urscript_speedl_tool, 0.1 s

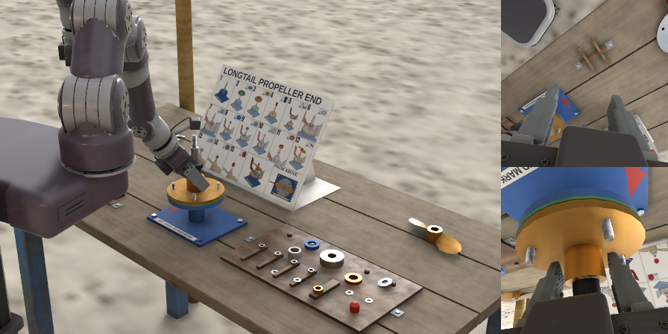R -131 839 1736, 51 81 29, -50 0 86, 54. L -408 639 1830, 1 100 0, 0 0 100, 60. Base. Camera 945, 0 42 91, 100 0 0

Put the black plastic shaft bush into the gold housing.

speedl(in_tool([-0.051, 0.001, -0.078, 0.00, 0.00, 0.00]), a=5) # right
rq_move(108) # right
speedl(in_tool([0.000, 0.000, 0.000, 0.00, 0.00, 0.00]), a=5) # left
rq_move(93) # left
set_base([0.000, 0.000, 0.00])
